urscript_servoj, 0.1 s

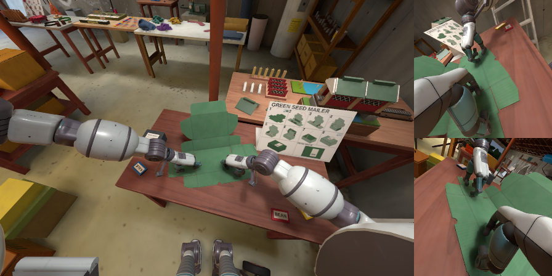R joints 13 48 -37 122 41 -53 -5, 433 -136 6, 1 0 -100, 62 78 1, 15, tips 24 33 134, 26 83 136, 9 55 93. L joints 92 49 -130 116 50 -16 12, 439 106 6, 0 0 -100, -24 97 0, 26, tips 24 -28 134, 24 -93 137, 8 -55 93. Torso joints 553. Base. Head 0 54. Camera 122 1 743, 59 0 -81, 0 -100 0
servoj([0.2310, 0.8390, -0.6489, 2.1340, 0.7195, -0.9261, -0.0866]) # right
rq_move(222) # right
set_thumb([0.024, 0.033, 0.134]) # right
set_index([0.026, 0.083, 0.136]) # right
set_middle([0.009, 0.055, 0.093]) # right
servoj([1.6022, 0.8506, -2.2751, 2.0274, 0.8704, -0.2727, 0.2128]) # left
rq_move(200) # left
set_thumb([0.024, -0.028, 0.134]) # left
set_index([0.024, -0.093, 0.137]) # left
set_middle([0.008, -0.055, 0.093]) # left
set_torso([0.553])
set_base([0.000, 0.000, 0.0000])
set_head([0.0005, 0.9416])

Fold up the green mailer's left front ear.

servoj([0.3125, 0.8419, -0.6759, 2.1092, 0.8165, -0.9517, -0.1675]) # right
rq_move(224) # right
set_index([0.026, 0.082, 0.135]) # right
set_middle([0.009, 0.054, 0.093]) # right
servoj([1.6397, 0.8949, -2.2924, 2.0912, 0.8762, -0.2636, 0.1892]) # left
rq_move(194) # left
set_thumb([0.024, -0.027, 0.134]) # left
set_index([0.023, -0.096, 0.138]) # left
set_base([0.000, 0.000, -0.0004])
